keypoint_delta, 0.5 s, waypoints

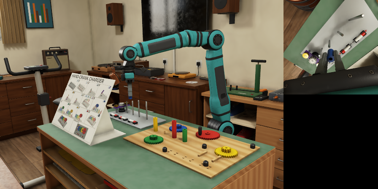R -79 311 1443, 0 100 -1, 11 -1 -99, 18. Camera 446, -1 22 98, 100 4 0

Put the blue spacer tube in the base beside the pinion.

R476517547500500484495500519
